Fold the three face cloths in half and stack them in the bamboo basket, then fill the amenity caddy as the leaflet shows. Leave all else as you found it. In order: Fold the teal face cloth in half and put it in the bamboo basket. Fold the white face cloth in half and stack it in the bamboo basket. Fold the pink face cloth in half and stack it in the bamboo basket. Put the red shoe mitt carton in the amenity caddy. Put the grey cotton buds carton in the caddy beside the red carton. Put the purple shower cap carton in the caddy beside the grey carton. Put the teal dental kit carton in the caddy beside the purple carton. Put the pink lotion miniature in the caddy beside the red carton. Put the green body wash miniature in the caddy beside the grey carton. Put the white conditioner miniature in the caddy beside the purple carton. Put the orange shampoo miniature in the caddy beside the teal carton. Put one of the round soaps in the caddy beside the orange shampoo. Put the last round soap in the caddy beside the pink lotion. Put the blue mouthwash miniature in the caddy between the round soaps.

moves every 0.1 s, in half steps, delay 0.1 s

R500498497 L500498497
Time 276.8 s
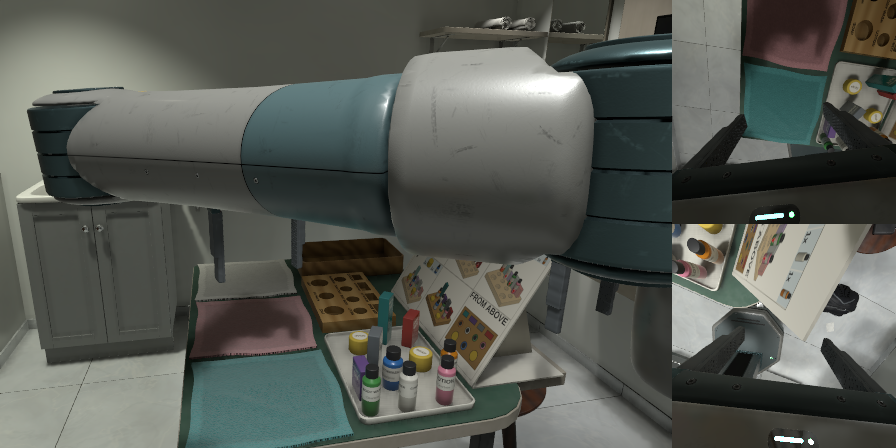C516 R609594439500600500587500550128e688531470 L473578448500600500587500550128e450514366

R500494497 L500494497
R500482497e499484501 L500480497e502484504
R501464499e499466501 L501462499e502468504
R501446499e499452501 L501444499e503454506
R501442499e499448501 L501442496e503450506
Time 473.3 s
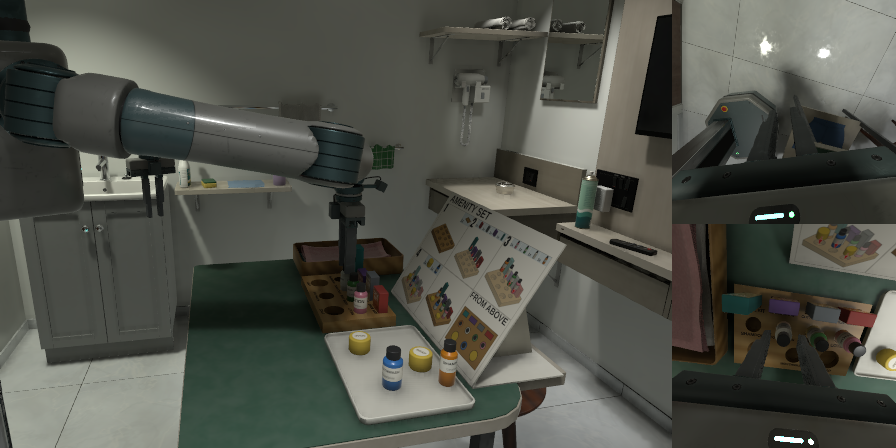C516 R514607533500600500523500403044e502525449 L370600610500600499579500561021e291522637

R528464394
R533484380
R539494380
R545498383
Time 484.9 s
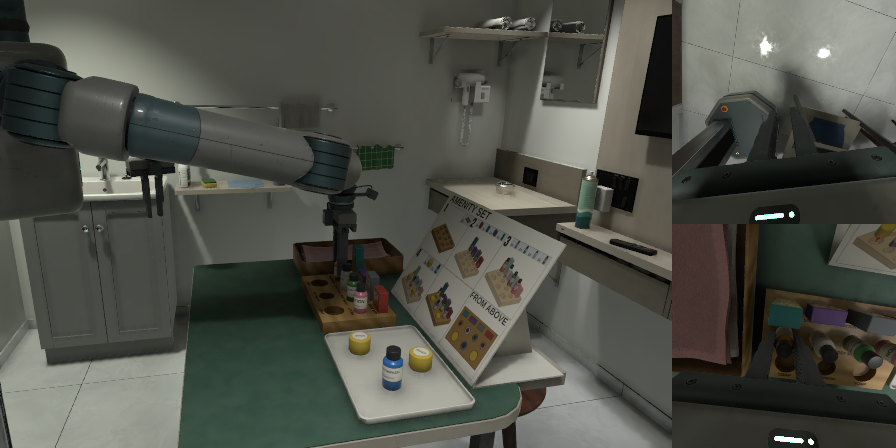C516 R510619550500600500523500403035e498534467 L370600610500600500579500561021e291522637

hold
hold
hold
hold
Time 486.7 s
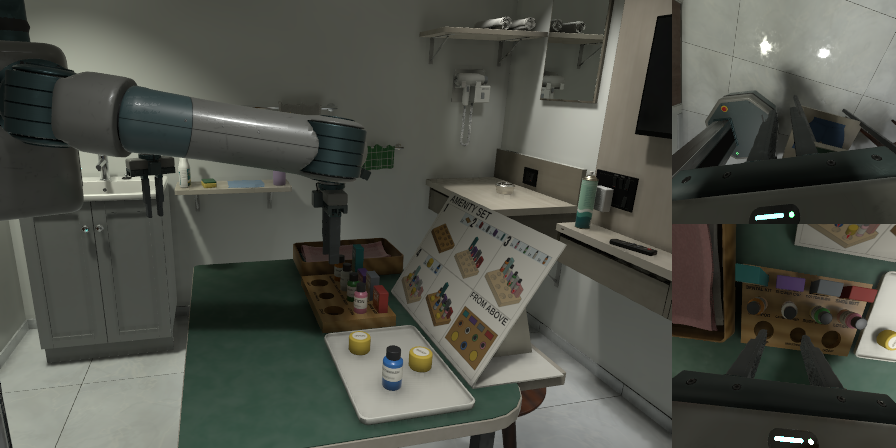C516 R504603528501600500523500403057e503525440 L370600610500600500579500561021e291522637

R518508376e495494388
R519510378e490494389
R519512378e486490393
R522516378
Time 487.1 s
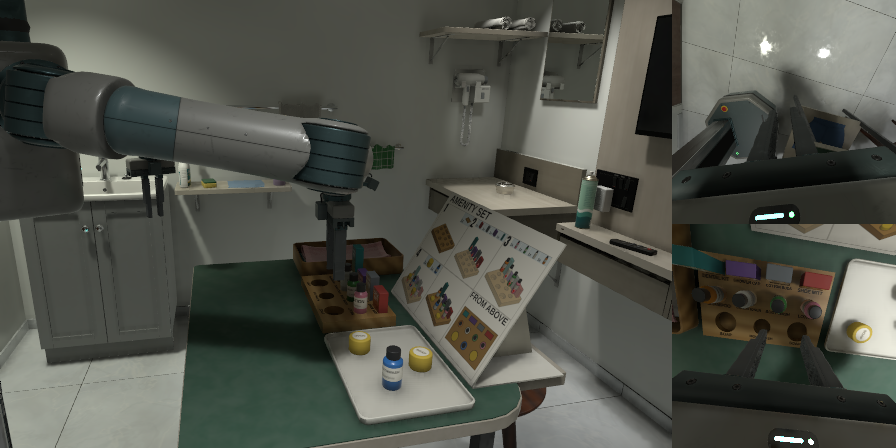C516 R507605507500600501523501403057e501524420 L370600610500600499579500561021e291522637

R525518378
R531518380
R535520384
R541528393
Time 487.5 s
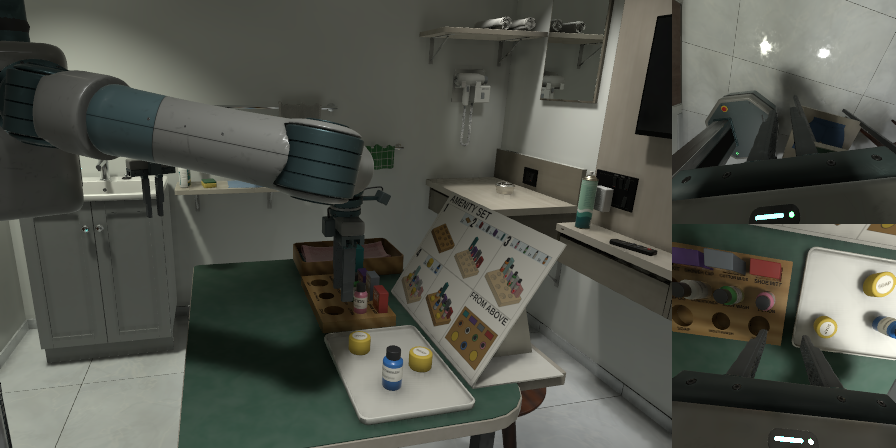C516 R512608486500600500523500403057e496523402 L371600610500600500579500561021e291522637

R541538404
R531550433
R516560463
R505558486e500516506
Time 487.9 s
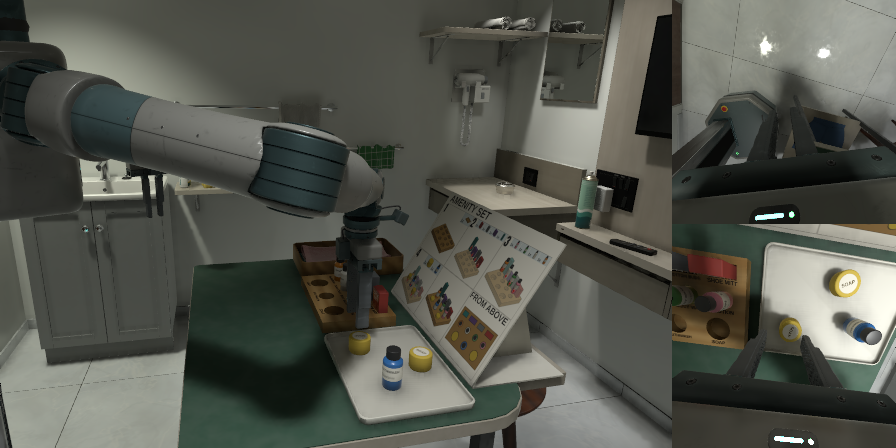C516 R518615472499600500523500403057e492525394 L371600609500600500579500561021e291522637

R498546496
R499526499
hold
R499502499
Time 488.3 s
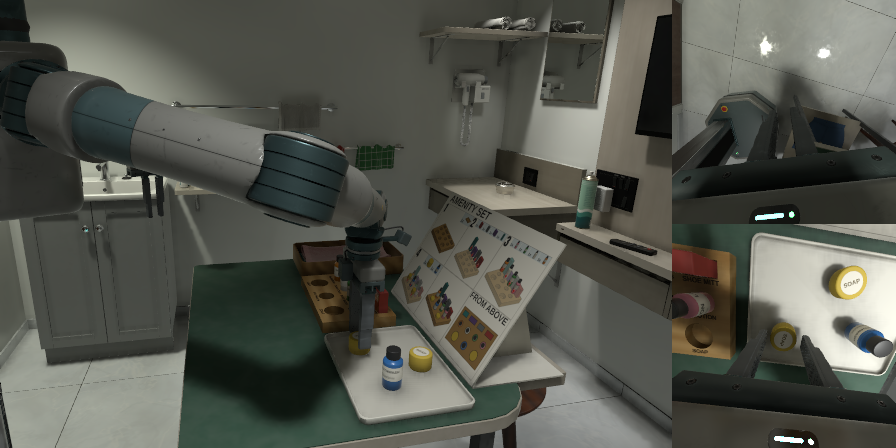C516 R519623471500600500523500403057e493527395 L371600610500600500579500561021e291522637

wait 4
R497498500
hold
hold
R497498500500500500496
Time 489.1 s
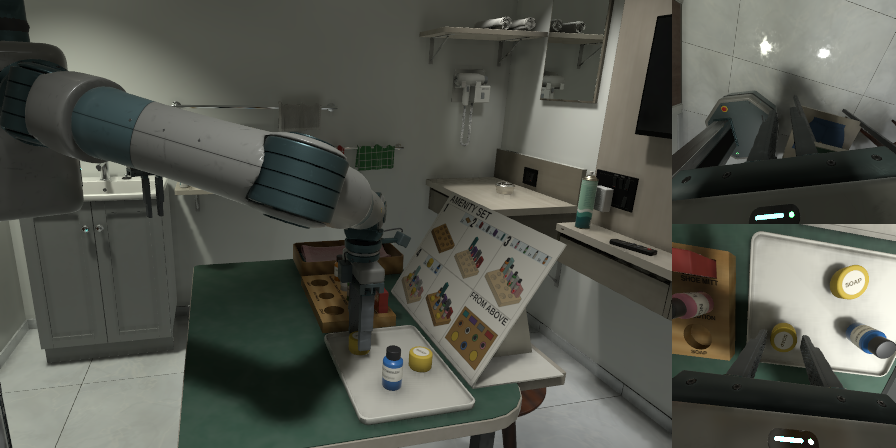C516 R519623471500600500523500403057e493527395 L371600610500600500579500561021e291522637

hold
R499498499500500500496
R500498500
R500498500500500500496
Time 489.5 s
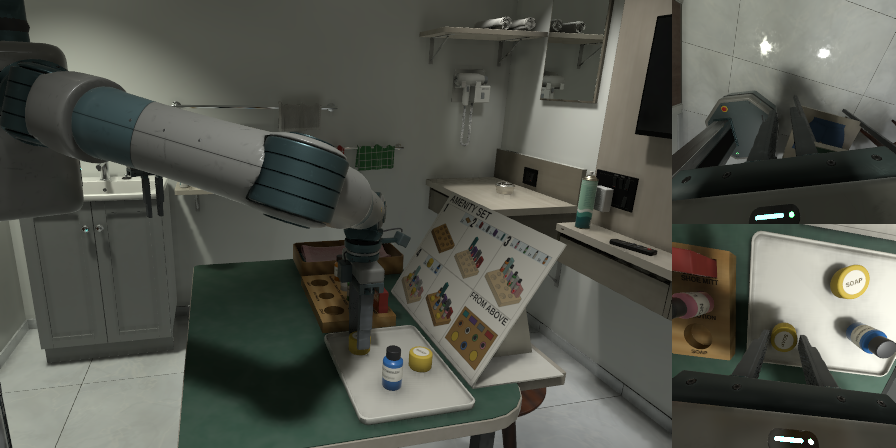C516 R519623471500600500523500403049e493527395 L371600610500600500579500561021e291522637

hold
R499498499500500500496
hold
R499498499501500499496
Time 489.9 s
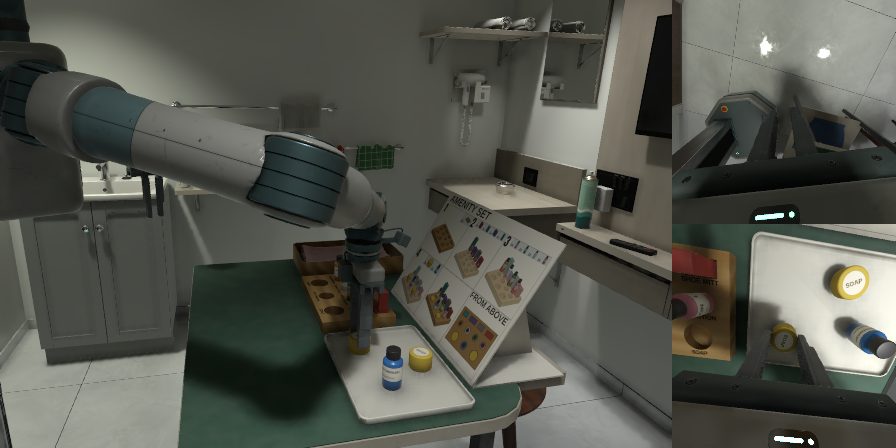C516 R519623471500600500523500403042e493527395 L371600610500600500579500561021e291522637

hold
hold
R499498499500500500500
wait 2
R497486500
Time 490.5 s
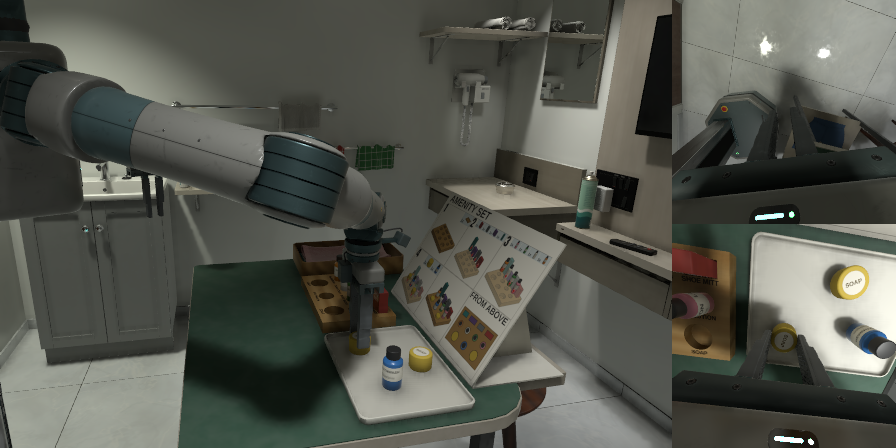C516 R519623471500600500523500403042e493527395 L371600610500600500579500561021e291522637

R496472502
R488454510
R477448522
R466454545
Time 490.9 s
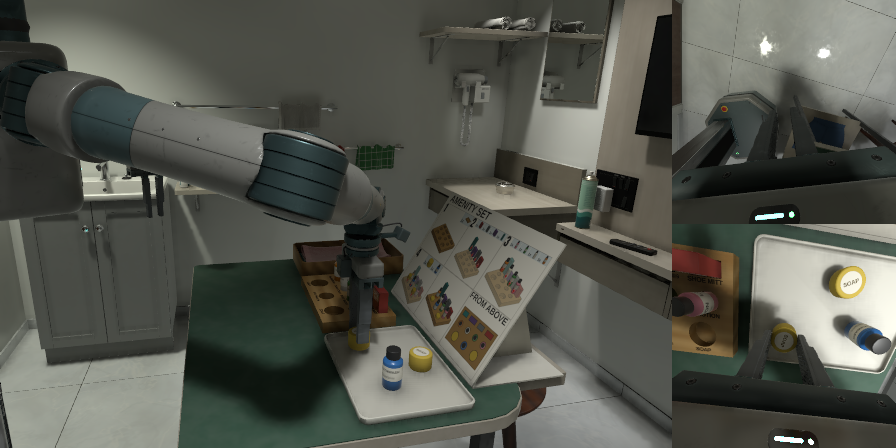C516 R518618472500600500523500403042e493525394 L371600609500600500579500561021e291522637

R458468565
R458482582
R464492590e528508578
R467496593e526508583
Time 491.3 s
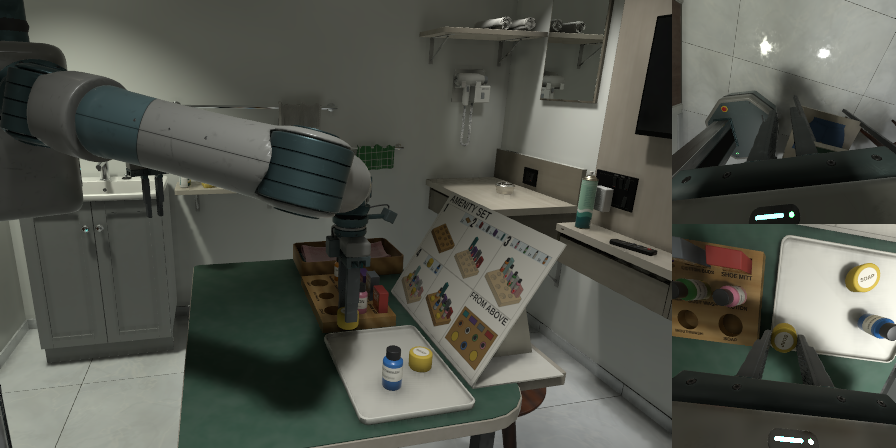C516 R511613483500600500523500403042e496526404 L371600610500600500579500561021e291522637

R470498593e524512588
R470498593e521512589
R471498591
R473498593
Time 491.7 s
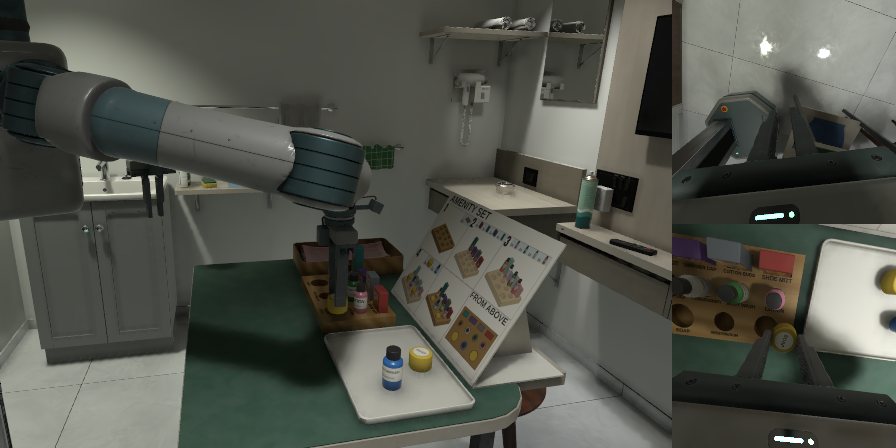C516 R506613500500600500523500403042e500527419 L371600610500600500579500561021e291522637

R473498593
R474498594
R476498593
R477498594e501504598
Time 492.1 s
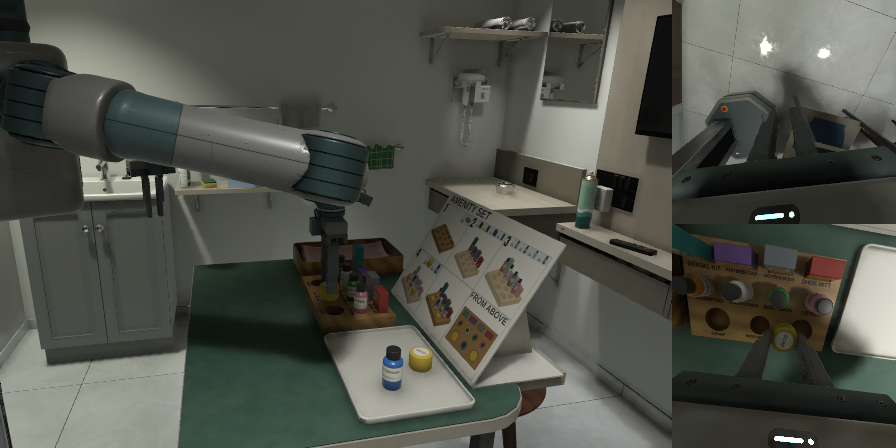C516 R502613516500600500523500403042e502530434 L371600610500600500579500561021e291522637

R477498594
R479498593
R480502588
R484506578
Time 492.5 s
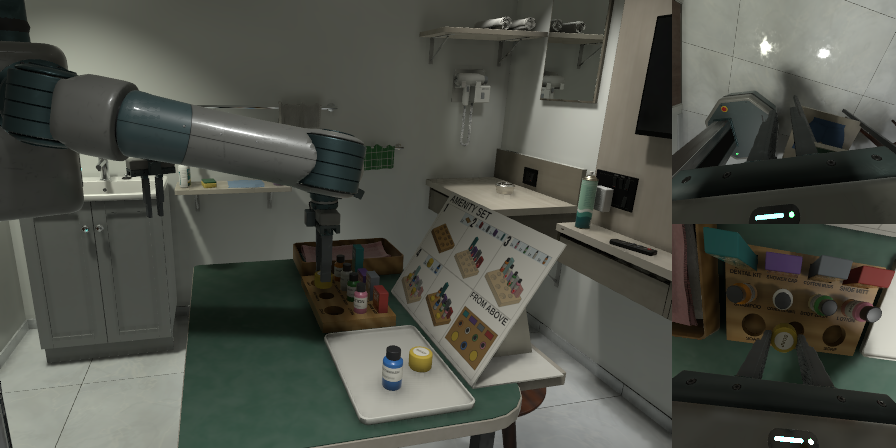C516 R498613533500600500523500403042e501531451 L370600610500600500579500561021e291522637

R488510563
R493516540
R496520518
R499516504
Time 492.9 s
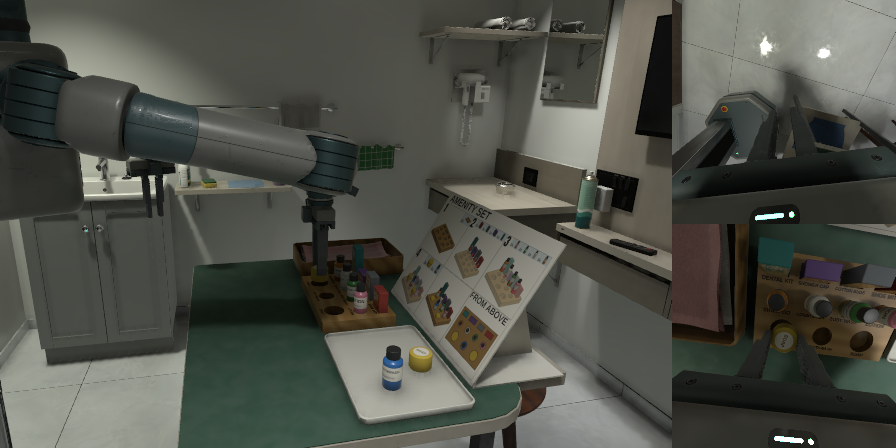C516 R497616543500600500523500403042e499533459 L370600610500600500579500561021e291522637

hold
hold
hold
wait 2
R500498494
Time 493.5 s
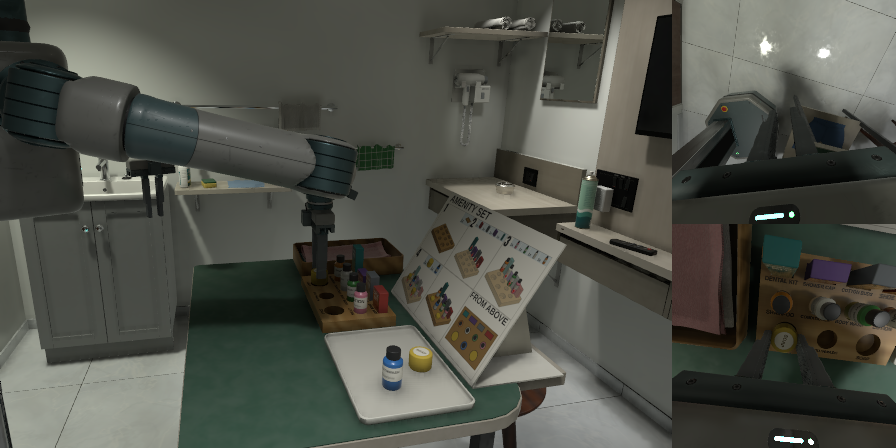C516 R497617544500600500523500403042e499534459 L370600610500600500579500561021e291522637

hold
hold
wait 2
R500500497
R500502497
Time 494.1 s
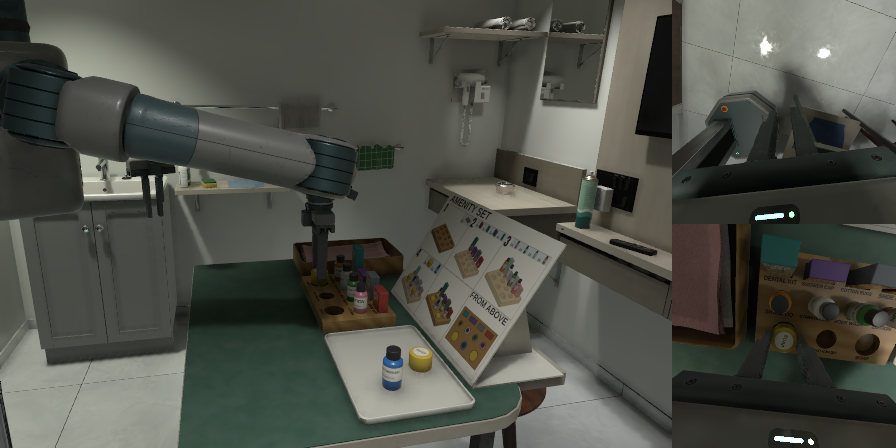C516 R497617543500600500523500403042e499534459 L370600610500600500579500561021e291522637

R500506497
R499508499
R499508499
hold
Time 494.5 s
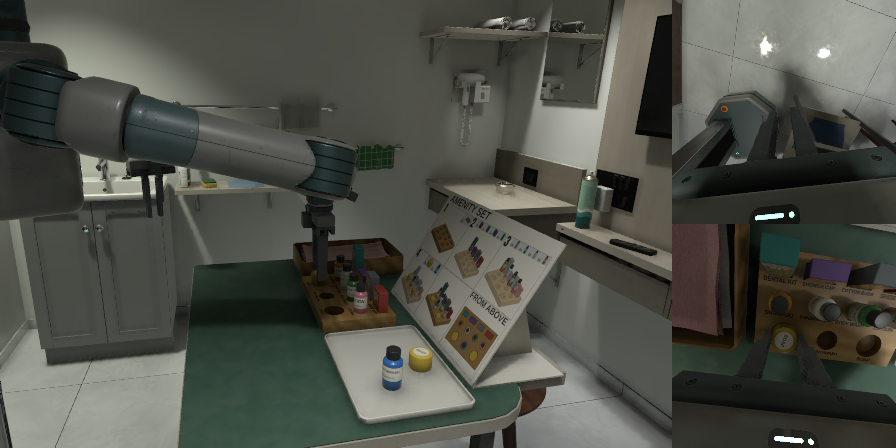C516 R497619543500600500523500403042e499535459 L370600610500600500579500561021e291522637

hold
hold
R500504497
R500510497
R500514497
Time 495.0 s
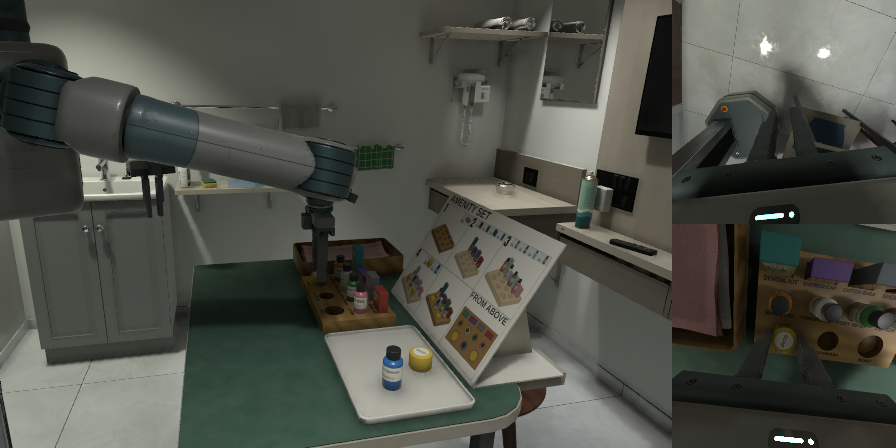C516 R497620543500600500523500403042e499535459 L370600610500600500579500561021e291522637

R500512497
R500510497
R500506497
R499504499
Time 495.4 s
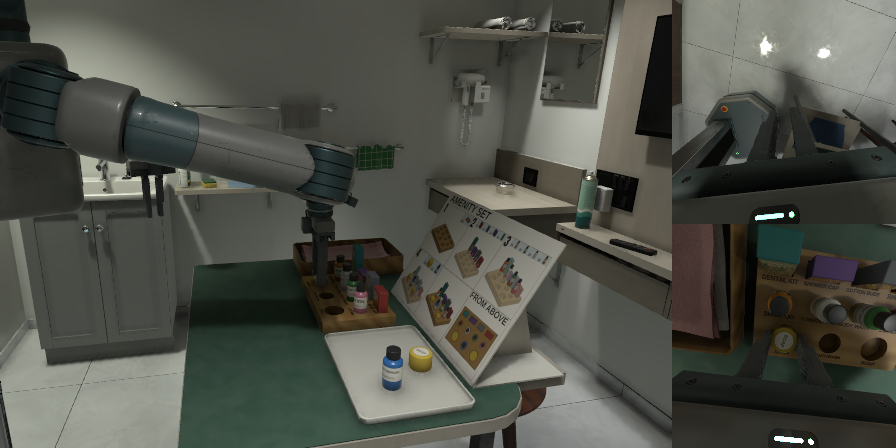C516 R497622543500600500523500403042e499537460 L370600610500600500579500561021e291522637

hold
hold
R500500497500500500515
R500498497
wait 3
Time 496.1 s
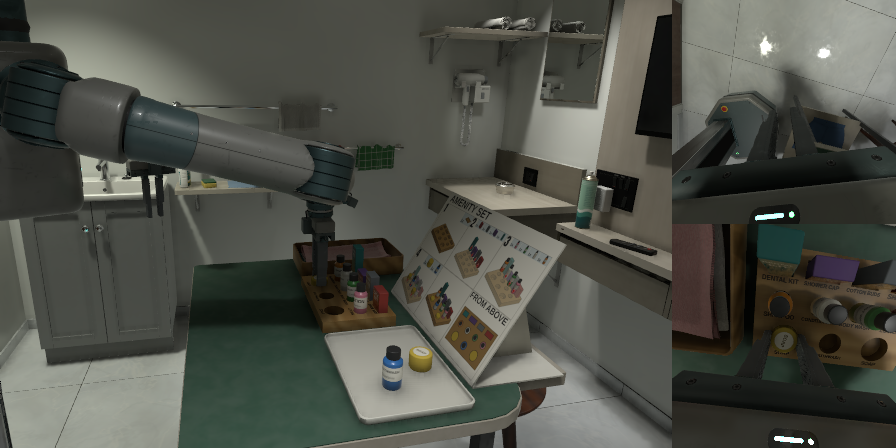C516 R497622543500600500523500403051e498537460 L370600610500600499579500561021e291522637

hold
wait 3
R497480497
R498464493e505480494
R502452472e512470473
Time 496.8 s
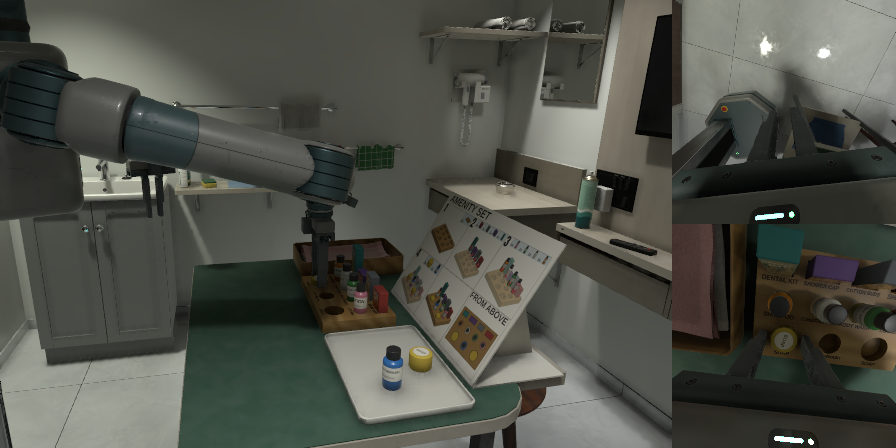C516 R497621543500600500523500403057e499535459 L370600610500600500579500561021e291522637

R505454442e515470446
R513466410e516478416
R519478389e514480398
R525488378
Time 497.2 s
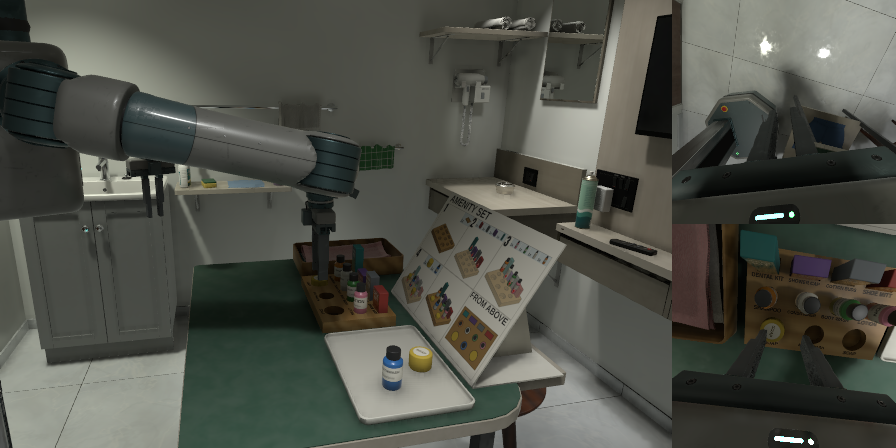C516 R498614533500600500523500403057e502531446 L370600610500600499579500561021e291522637

R526494376
R529496376
R530498377
R533498377
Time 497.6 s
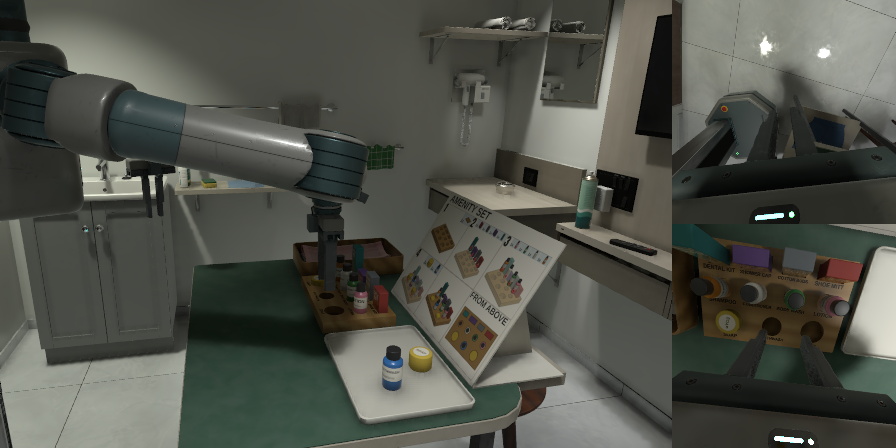C516 R503613512500600500523500403057e501529426 L370600610500600500579500561021e291522637

R536498377e483482396
R538498379
R543498381
R556500391
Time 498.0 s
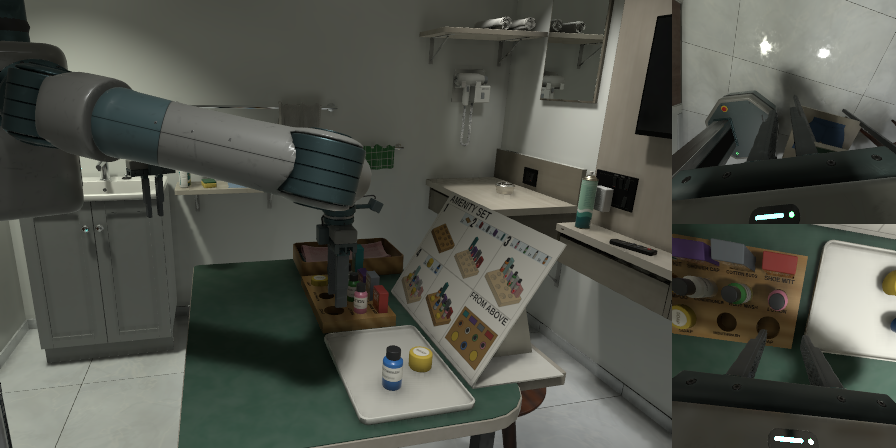C516 R509613491500600500523500403057e498526407 L371600610500600500579500561021e291522637

R574500402
R590500417
R600500426e492486476
R601500431
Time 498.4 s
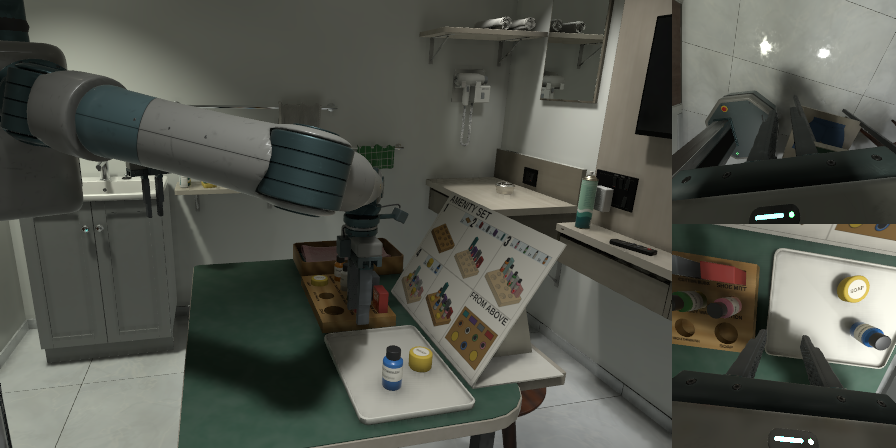C516 R522613475500600500523500403057e494524397 L371600609500600500579500561021e291522637

R603502429
R597502426
R588508427
R565524443
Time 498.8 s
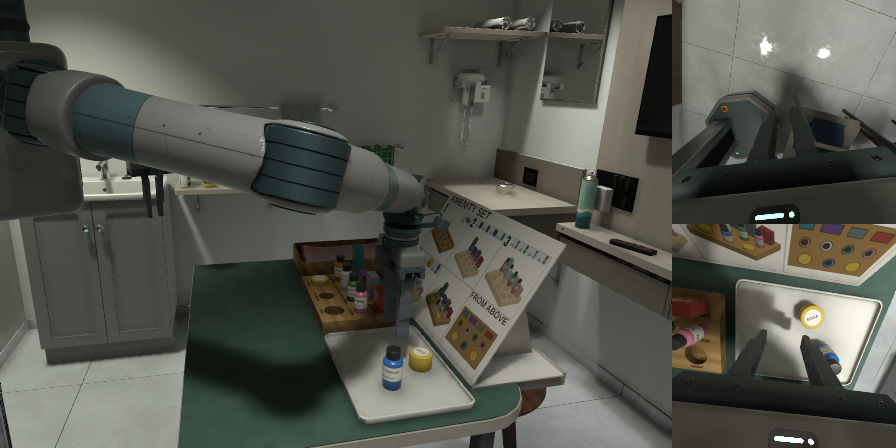C516 R540614463499600500523500403057e493523395 L371600610500600500579500561021e291522637

R540540463
R516548483
R505542494
R499526499
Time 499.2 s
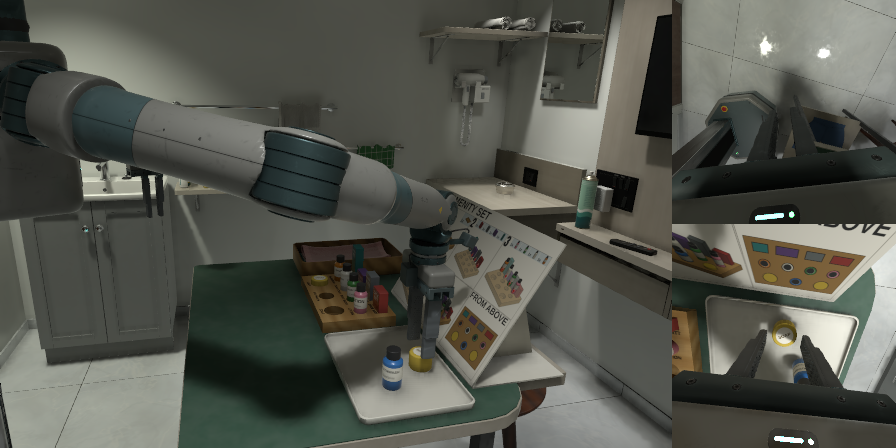C516 R547621456499600500523500403057e493526396 L371600609500600500579500561021e291522637

hold
R499502499
hold
hold
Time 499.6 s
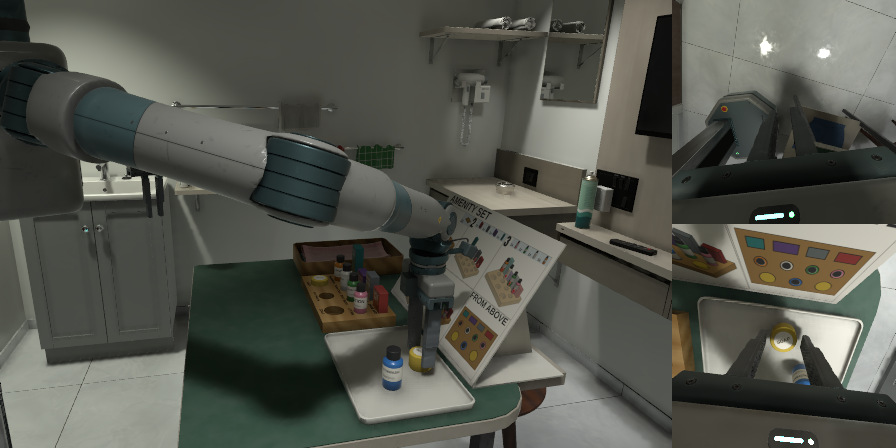C516 R547623456500600500523500403057e493527396 L371600609500600500579500561021e291522637

hold
hold
R497498500
R496496502
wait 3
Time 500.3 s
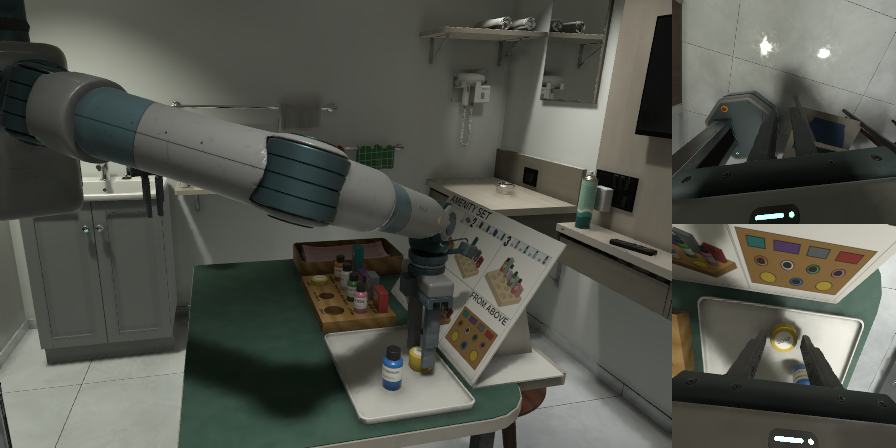C516 R547623457500600500523500403057e493527396 L371600610500600500579500561021e291522637

R499498499500500500496
hold
R499498499500500500496
R499498501500500500496
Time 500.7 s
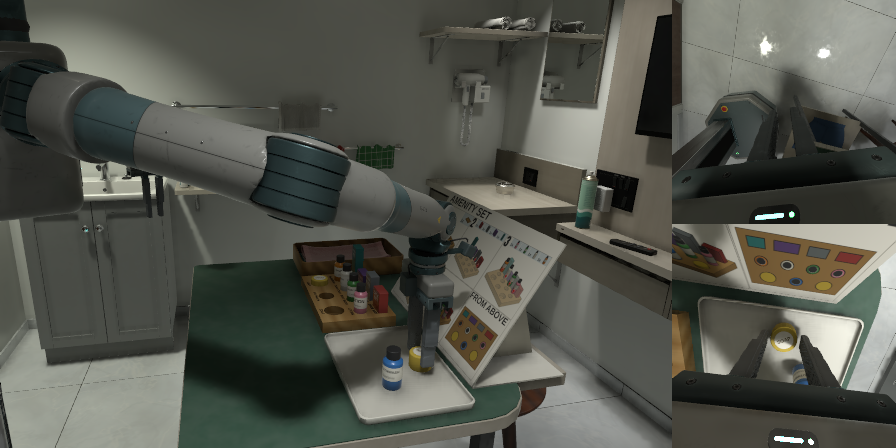C516 R547623457500600500523500403051e493527396 L371600609500600500579500561021e291522637

R499498501500500500496
R497498500500500500496
R499498499500500500496
R499498499500500500496
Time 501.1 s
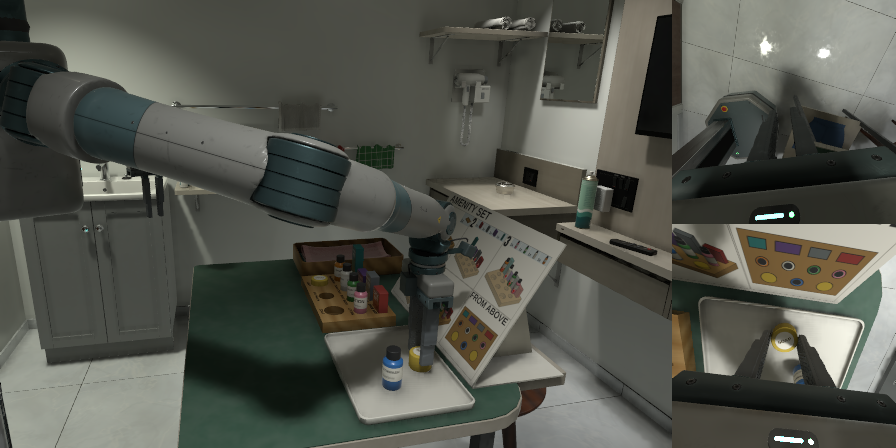C516 R547623457500600500523500403043e493527397 L371600610500600500579500561021e291522637

R499498499500500500496
hold
R499498499500500500496
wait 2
R496486502
R492474503
R481458512
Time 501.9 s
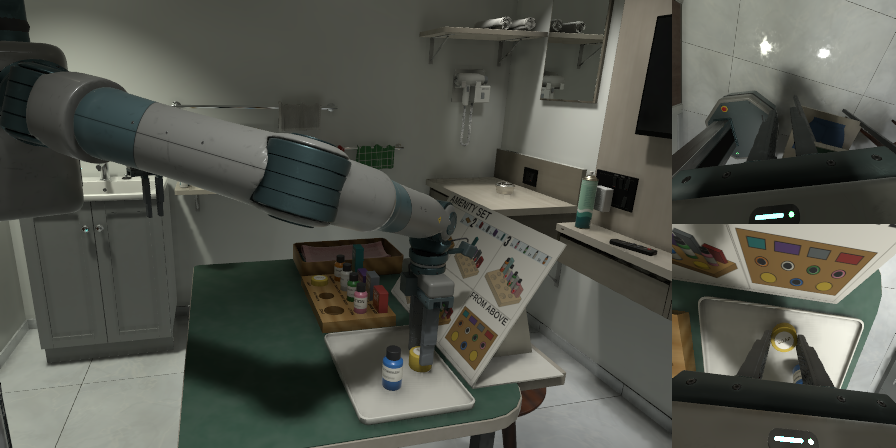C516 R547622457500600500523500403042e493527396 L371600610500600500579500561021e291522637

R468452522e501478496
R450458535e500480494
R436468544e501484499
R428480550
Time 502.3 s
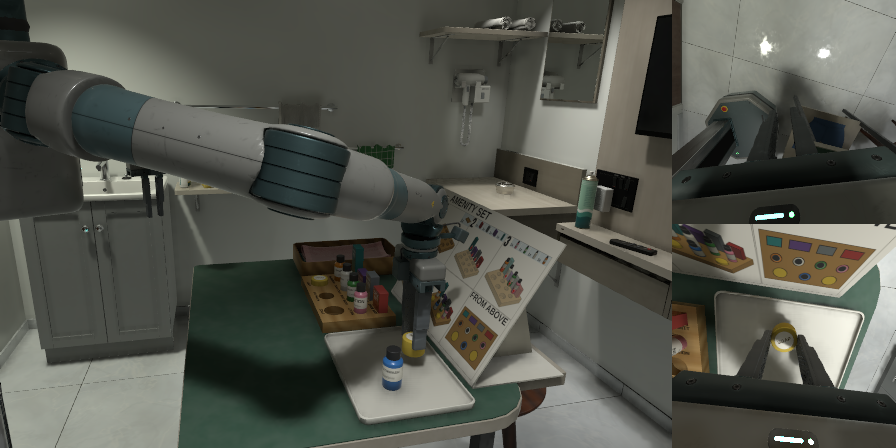C516 R541615461500600500523500403042e493523395 L371600609500600500579500561021e291522637

R427486554
R424492555
R422496553
R421498552
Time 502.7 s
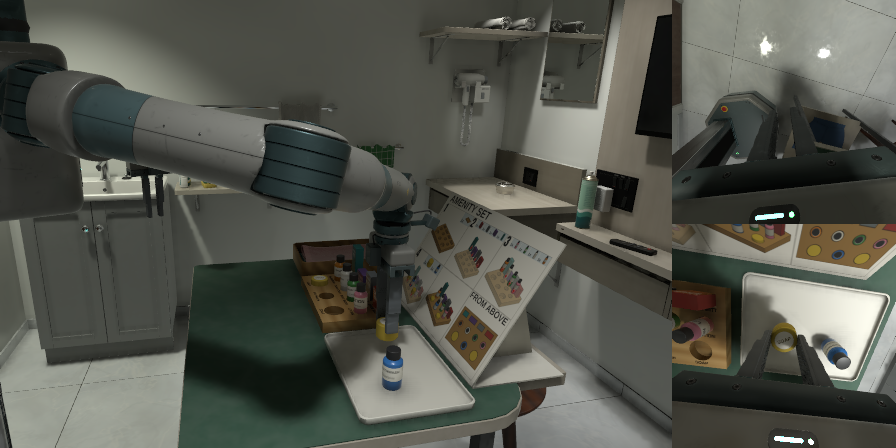C516 R528613471500600499523499403042e494523396 L371600610500600500579500561021e291522637

R421498555
R424498557e512506534
R431498561e515506542
R444498571e519510556
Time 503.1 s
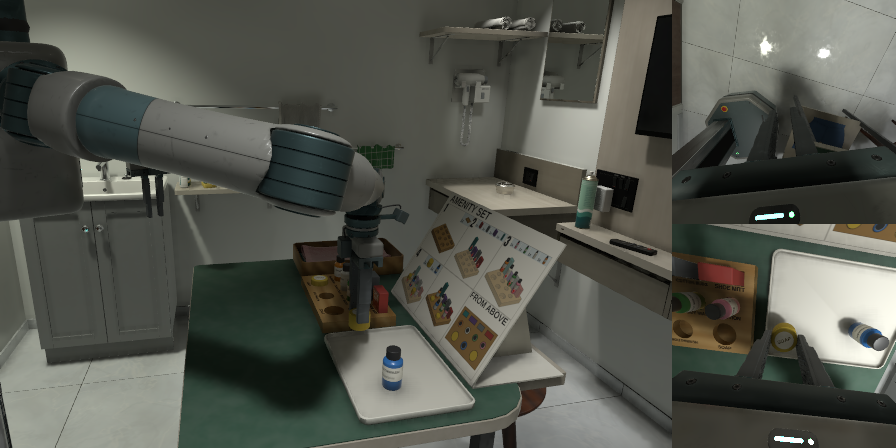C516 R515613480500600500523500403042e496525401 L371600610500600500579500561021e291522637

R457498578e522510570
R467500584
R474502583
R479506574
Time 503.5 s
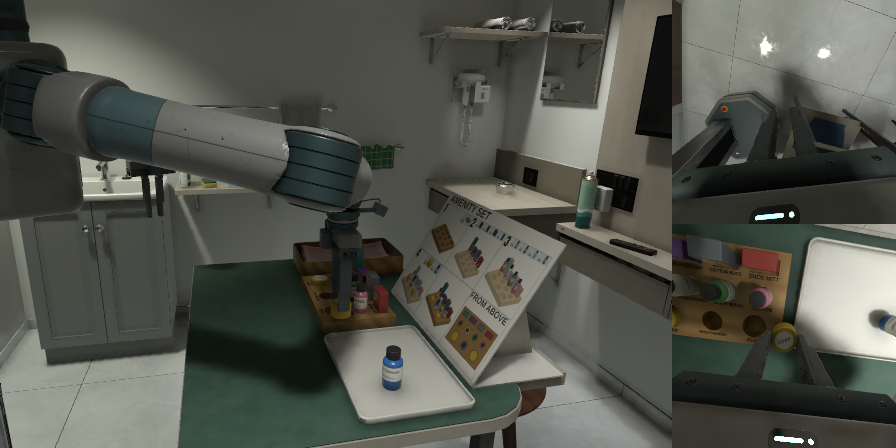C516 R508613494500600499523500403042e499527414 L371600610500600500579500561021e291522637

R483508561
R490514537
R493518519
R497516503
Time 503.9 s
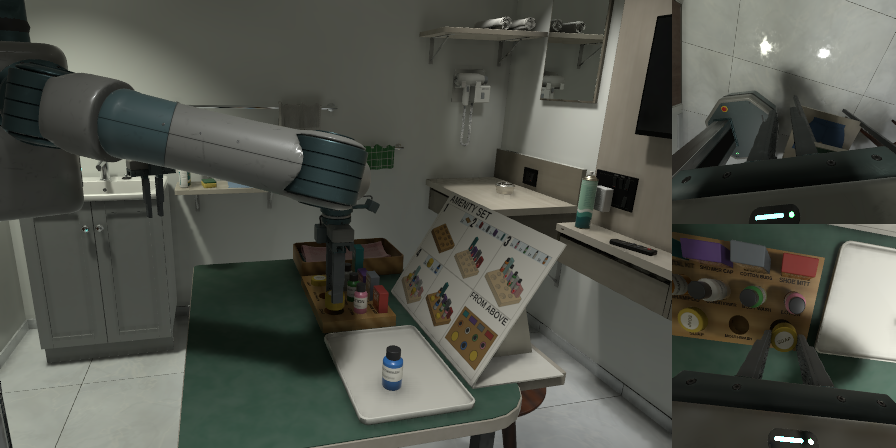C516 R506615504500600499523499403042e501529421 L371600610500600500579500561021e291522637

hold
R500502497501500499500
hold
hold
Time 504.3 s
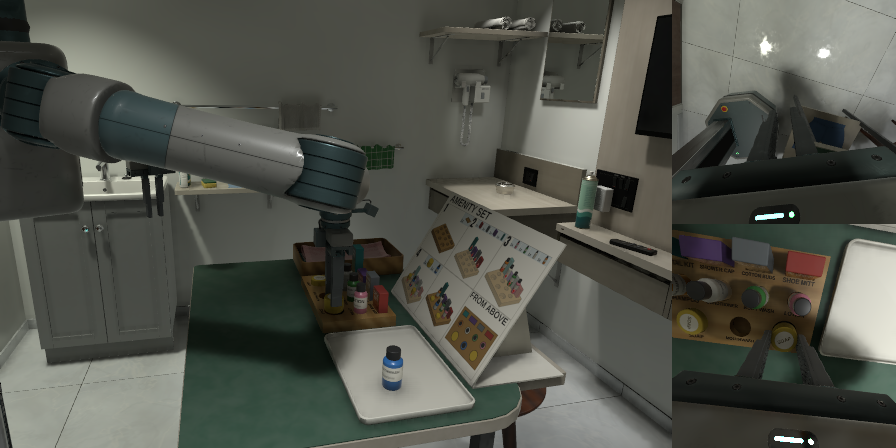C516 R506617504500600500523500403042e500530421 L371600610500600500579500561021e291522637

R499502499
R499504499
R499508499
R500508500
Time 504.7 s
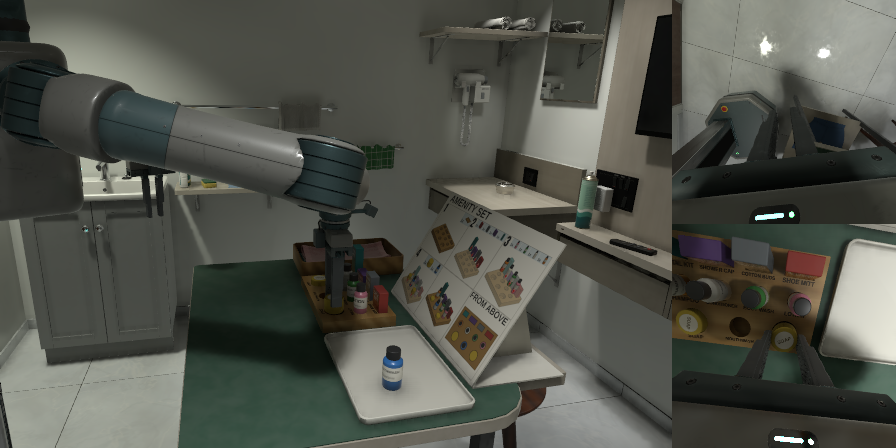C516 R506618504500600500523500403042e500530421 L370600610500600500579500561021e291522637

R499506499
hold
hold
hold
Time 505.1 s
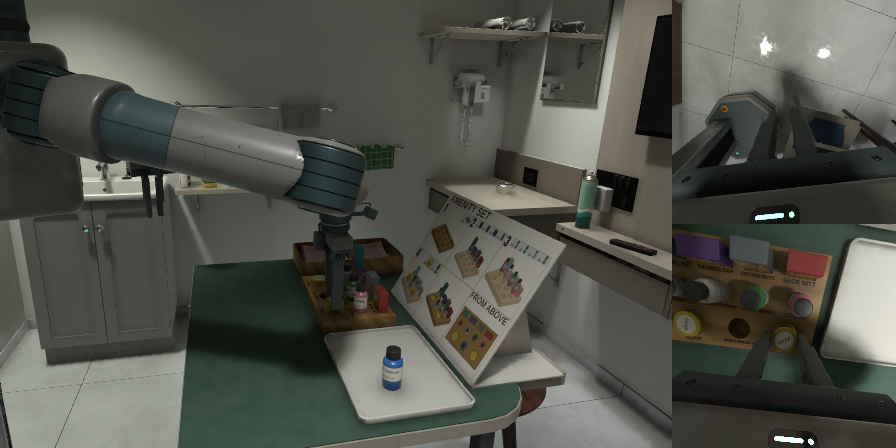C516 R506619504500600500523500403042e500531422 L371600610500600500579500561021e291522637

hold
hold
R500498497
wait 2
R500506497
R500512497
R499514499
R499514499
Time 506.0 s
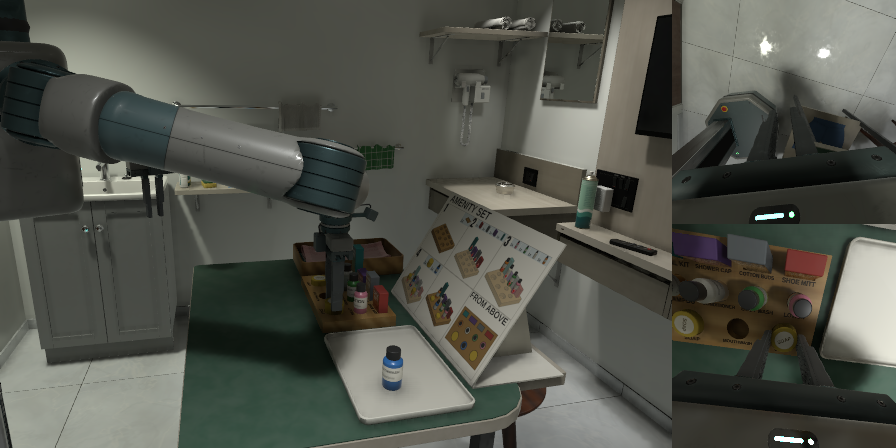C516 R506621504500600500523500403042e500532422 L370600610500600500579500561021e291522637

R499510499
R499508499
hold
hold
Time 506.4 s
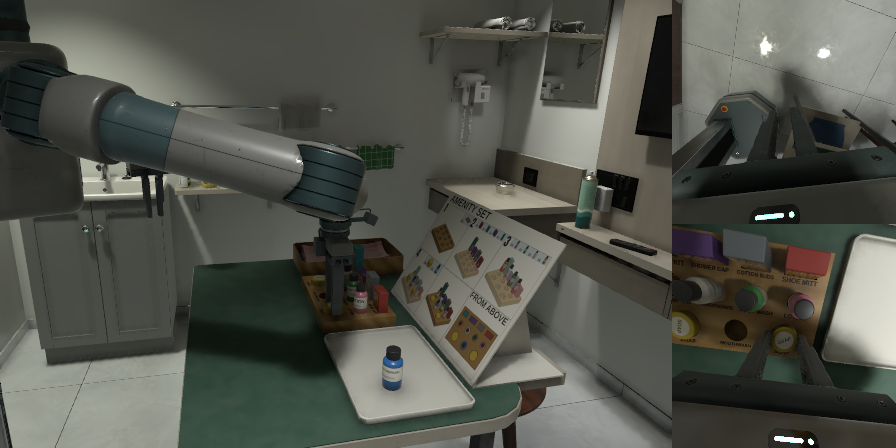C516 R506622504500600500523500403042e500533422 L370600610500600500579500561021e291522637

R499500499500500500515
hold
R500498497
R500496497
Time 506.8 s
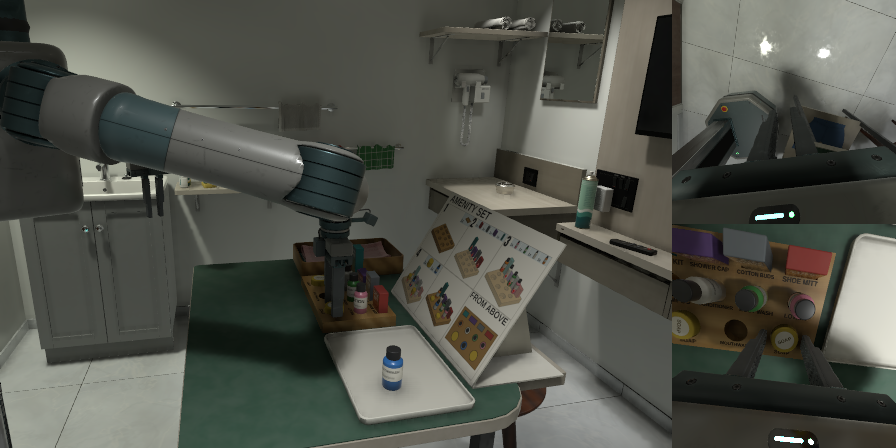C516 R506623504500600500523500403057e500533422 L371600610500600500579500561021e291522637

hold
hold
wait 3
R499484499
R498466496
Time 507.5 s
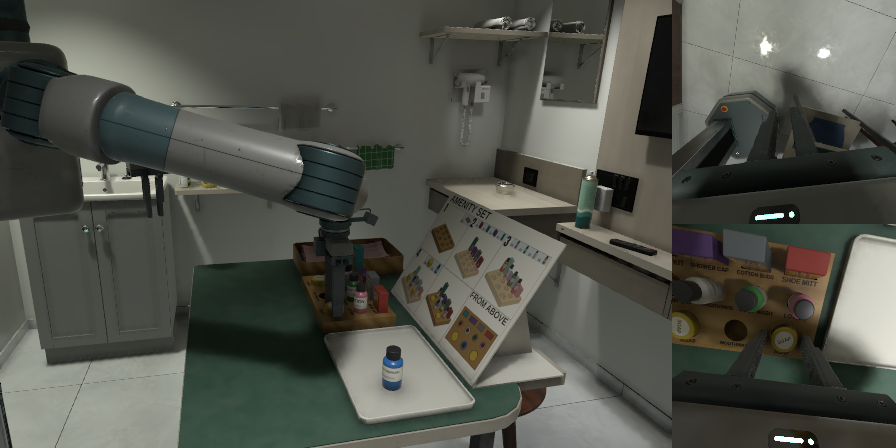C516 R506622504500600500523500403057e500532422 L371600610500600500579500561021e291522637

R502450480e502470480
R506444459
R515448429
R520458406
